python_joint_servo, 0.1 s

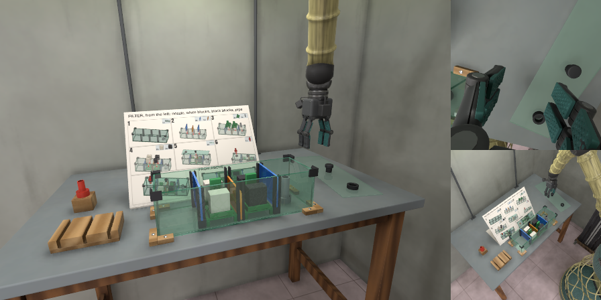R joints 151 22 -61 121 34 -30 -39, 331 -716 139, 1 0 -100, -81 -59 -1, 66. Torso joints 622. Base. Camera 337 138 341, 34 -90 -27, -94 -34 -3
arm.servo_j([2.628, 0.388, -1.070, 2.110, 0.591, -0.529, -0.674])
arm.gripper.move(0.066)
torso.move(0.622)
base.move(0.000, 0.000, 0.000)

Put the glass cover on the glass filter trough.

arm.servo_j([2.637, 0.476, -1.118, 2.051, 0.562, -0.517, -0.712])
